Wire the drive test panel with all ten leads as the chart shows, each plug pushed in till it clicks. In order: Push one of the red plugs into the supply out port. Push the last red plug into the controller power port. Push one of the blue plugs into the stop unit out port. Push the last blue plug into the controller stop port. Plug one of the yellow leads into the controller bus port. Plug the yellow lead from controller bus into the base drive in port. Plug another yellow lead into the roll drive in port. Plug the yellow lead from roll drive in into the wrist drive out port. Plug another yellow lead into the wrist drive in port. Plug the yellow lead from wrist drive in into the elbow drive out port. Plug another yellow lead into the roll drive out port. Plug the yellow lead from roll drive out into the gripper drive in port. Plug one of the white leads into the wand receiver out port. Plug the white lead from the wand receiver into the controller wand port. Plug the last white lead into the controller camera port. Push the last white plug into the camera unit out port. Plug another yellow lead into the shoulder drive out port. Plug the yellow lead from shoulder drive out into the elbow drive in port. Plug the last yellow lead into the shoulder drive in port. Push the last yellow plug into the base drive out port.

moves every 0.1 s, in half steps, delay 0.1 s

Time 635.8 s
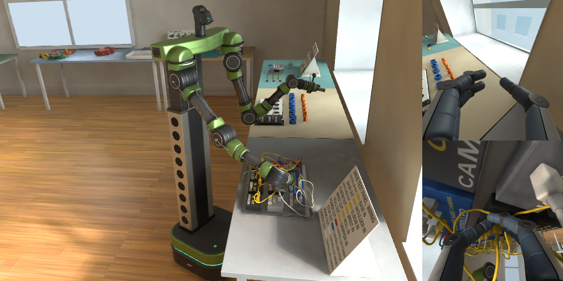C526 R575772669493579561405513472000t500495640i512500640m488518647e504702687 L663698843569535563564510424024t500521645i512480646m488480647e545730822

hold
R497518503
hold
hold
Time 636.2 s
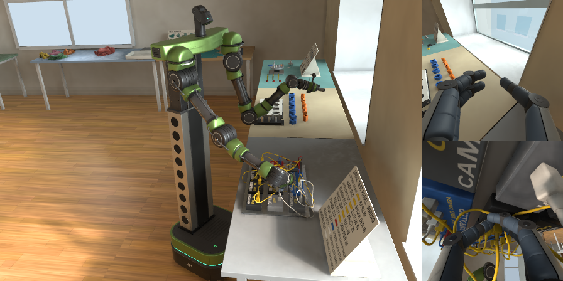C526 R575772669493579561405513472000t500495640i512500640m488518647e504701687 L663698843569535563564510424024t500521645i512480646m488480647e545730822

R495516504
hold
hold
hold
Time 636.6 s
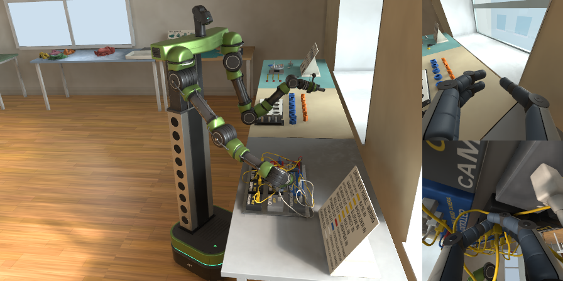C526 R575772669493579561405513472000t500495640i512500640m488518647e504701687 L663698843569535563564510424024t500521645i512480646m488480647e546730822

R498498501
R499494503t500517492m500475490
Rt500511496i500499500m500479493
R497496503t500499502i500508504m500489497
R494490502t500491504i500513506m500495499
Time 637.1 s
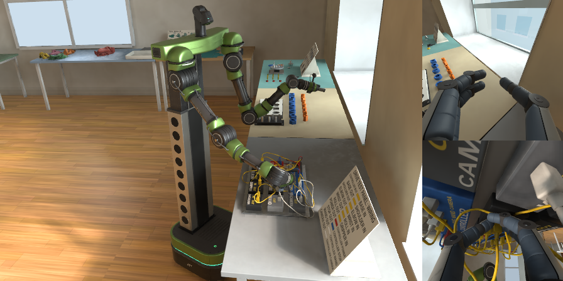C526 R575771669493579561405513472000t500495641i512500641m488518647e503703688 L664698842569535563564510424024t500521645i512480646m488480647e546730822

R493480503t500490504i500513505m500496499
R492472501t500490503i500514504m500495498
R492470501t500493502i500512503
R492478501t500499500i500507502
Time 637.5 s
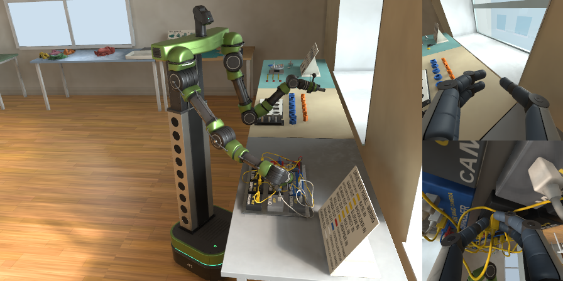C526 R575769670493579561405513472012t500485645i512512646m488516647e502705689 L664698843569535563564510424024t500521645i512480646m488480647e545730822

Ri500500501m500498500
Ri500497499m500500501
Rt500505500i500494499m500497501
Rt500505500i500493499m500495500
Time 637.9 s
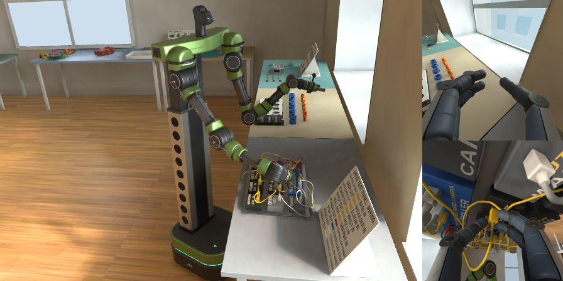C526 R574767670493579561405513472014t500483646i512516647m488513646e501706690 L664698843569535563564510424024t500521645i512480646m488480647e545730822

Rt500505500m500494500
Rt500500499i500495500m500499499
Rt500499499i500495500
Ri500495500
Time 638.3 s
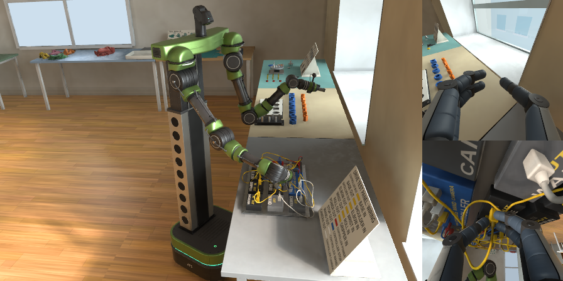C526 R574767670493579561405513472007t500486646i512510646m488512648e501706690 L664698843569535563564510424024t500521645i512480646m488480647e545730822

Ri500495500
Ri500494500
Ri500494499
Ri500498499
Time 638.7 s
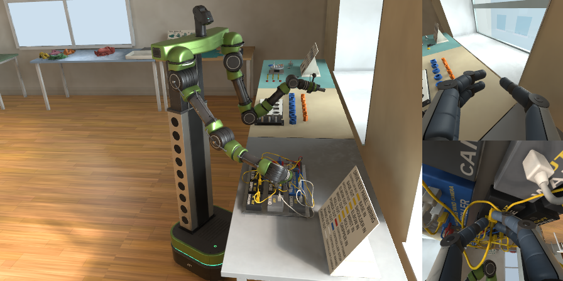C526 R574767669493579561405513472007t500484645i512506647m488512646e501706690 L664698842569535563564510424024t500521645i512480646m488480647e545730822

Rt500506498i500495497m500496499
hold
hold
hold
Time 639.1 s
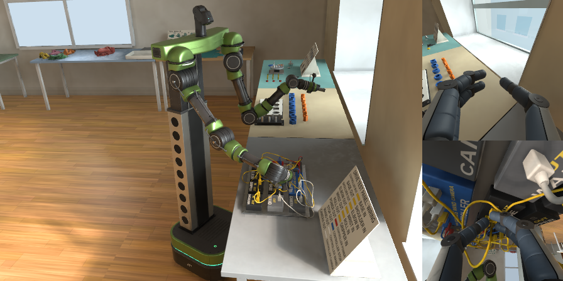C526 R574767669493579561405513472003t500486645i512503646m488511646e501706690 L664698843569535563564510424024t500521645i512480646m488480647e545730822

R498502501
R498510501
R498518501
R496524502
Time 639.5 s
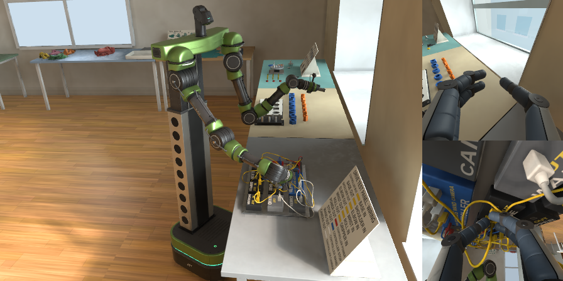C526 R574767669493579561405513472002t500487645i512502645m488510646e501706690 L664698843569535563564510424024t500521645i512480646m488480647e545730822

R497526503
R495526504
Ri500499500
R495526504t500505499i500499500m500496500
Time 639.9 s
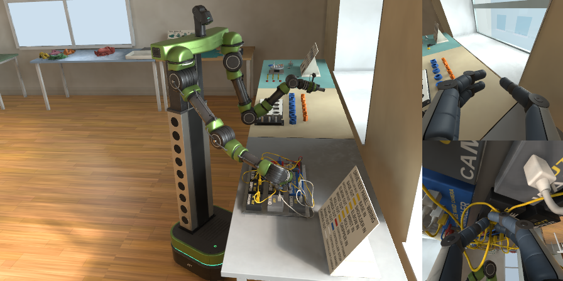C526 R574768669493579561405514472002t500486645i512501645m488510645e502704688 L663698843569535563564510424024t500521645i512480646m488480647e545730822

Rt500506498i500498499m500495499
R498520505
R498522505t500508497i500497499m500493498
R498514505
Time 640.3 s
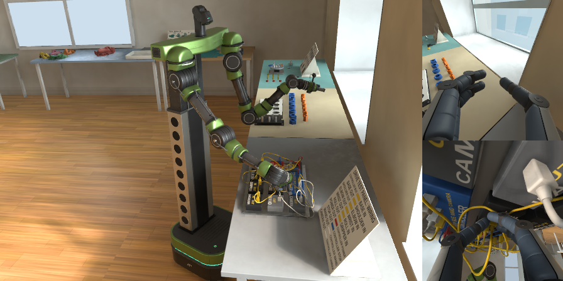C526 R574771669493579561405513472002t500487645i512500644m488513647e502704688 L663698843569535563564510424024t500521645i512480646m488480647e545730822

R498516505t500508497i500497499m500490497
R497518503
R497522503t500509496i500497499m500488496
R497522503
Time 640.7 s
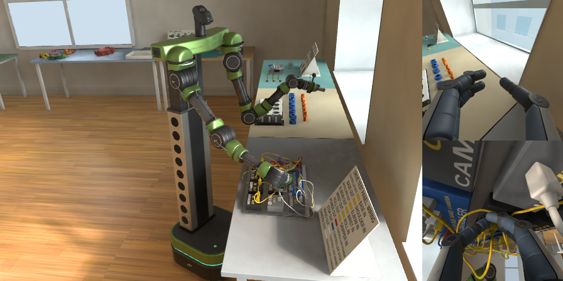C526 R574772669493579561405513472000t500488644i512498643m488514647e503703688 L663698843569535563564510424024t500521645i512480646m488480647e545730822

R497524503t500511496i500497499m500487495
R497524503
R497524503t500512495i500497499m500486495
hold
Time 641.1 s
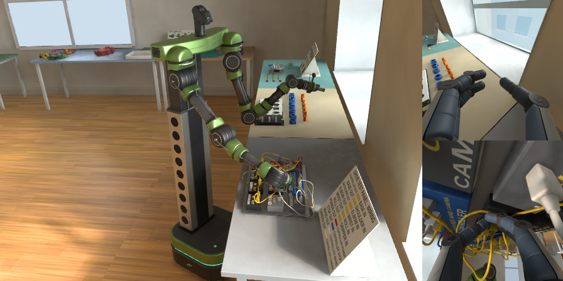C526 R574772669493579561405514472000t500488644i512496642m488513647e503702687 L663698843569535563564510424024t500521645i512480646m488480647e545730822

Rt500514494i500496499m500485494
hold
Rt500515493i500495499m500483493
hold
Rt500516493m500482493
R500502500500500500500
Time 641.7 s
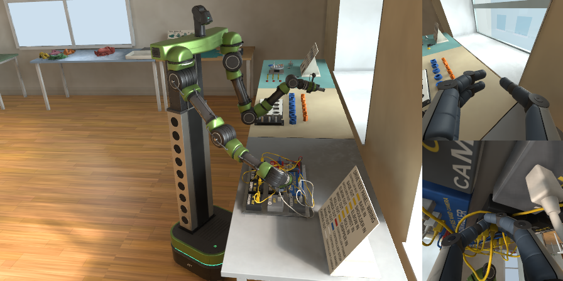C526 R574772669494579561405514472000t500489643i512495641m488513647e503701687 L663698843569535563564510424024t500521645i512480646m488480647e546730822

R501504502t500510496i500503501m500488495
R500506504t500500501i500514504m500497498
R500508504498500501500t500495502i500519505m500501500
R496506502t500491503i500522506m500503500
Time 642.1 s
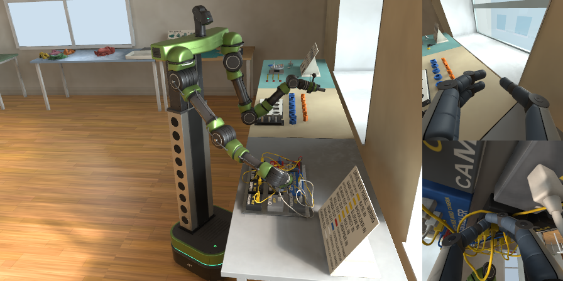C526 R575772669493579561405514472001t500489644i512498641m488516647e503702687 L664698843569535563564510424024t500521645i512480646m488480647e546730822

R495502498t500489502i500528507m500505500
R492494490t500493500i500531507m500504499
R490484480t500497500i500532507
R488470470t500497499i500533505m500504499
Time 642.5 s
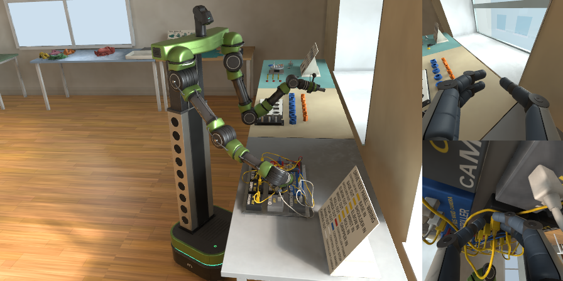C526 R575771669493579560405513472020t500479646i512512643m488521647e503703688 L664698843569535563564510424024t500521645i512480646m488480647e546730822

R487450464t500490500i500536502m500510500
R490426465i500513500m500509500
R492402471i500496499
R494386481i500487500
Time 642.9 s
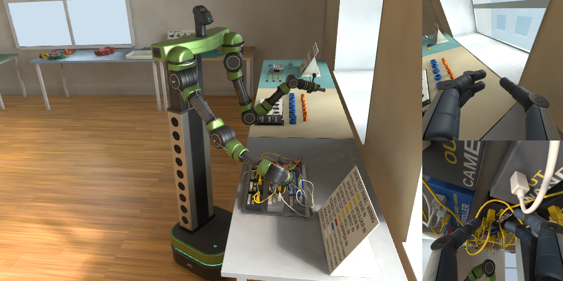C526 R573763663493579560405513472049t500470646i512544647m488529646e502702686 L664698842569535563564510424024t500521645i512480646m488480647e545730822

R494370492i500489500
R497358497
R496352502
R498352501
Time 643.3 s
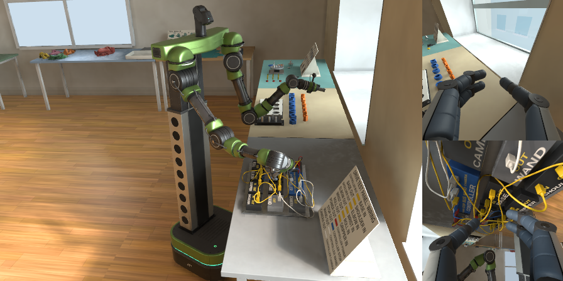C526 R573743661494580560405513472045t500469646i512531647m488531646e500703686 L664698843569535563564510424024t500521645i512480646m488480647e545730822

R496364502
R496382502
R496410502
R498436501
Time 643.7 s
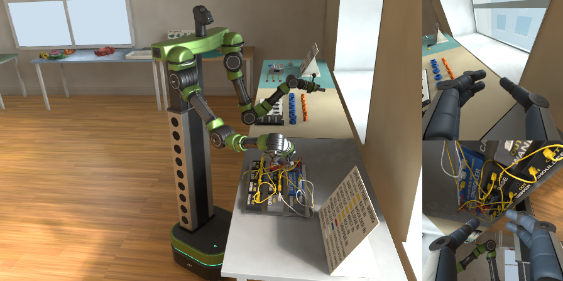C526 R573723661493580560405513472045t500469646i512531647m488531646e502701684 L664698843569535563564510424024t500521645i512480646m488480647e545730822

R499464503
hold
hold
hold
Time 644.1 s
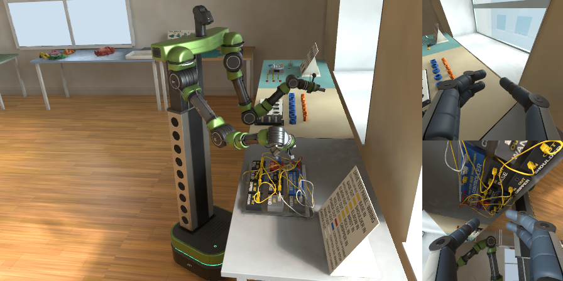C526 R573717661493579560405513472045t500469646i512531647m488531646e503699683 L664698843569535563564510424024t500521645i512480646m488480647e545730822

hold
hold
hold
hold
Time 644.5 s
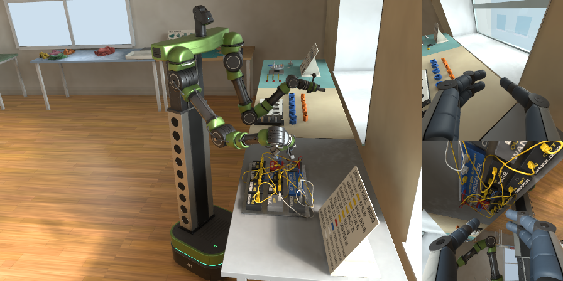C526 R573717661493579561405513472045t500469646i512531647m488531646e503699683 L664698843569535563564510424024t500521645i512480646m488480647e545730822

hold
hold
hold
hold
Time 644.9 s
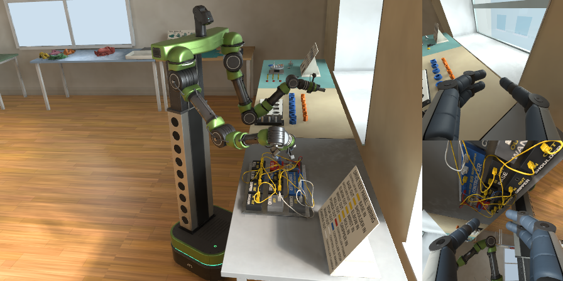C526 R573717661493579561405513472045t500469646i512531647m488531646e503699683 L664698843569535563564510424024t500521645i512480646m488480647e545730822

done
